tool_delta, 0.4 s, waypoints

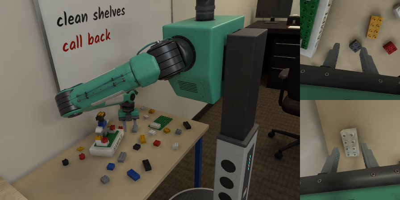R -223 772 1411, -19 98 10, 85 22 -48, 46. L -156 705 1112, 0 100 1, 100 0 9, 44. Base. Camera 817, -3 43 90, 100 6 0

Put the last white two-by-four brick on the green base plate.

R503502524500500500500 L500500500 B500500500
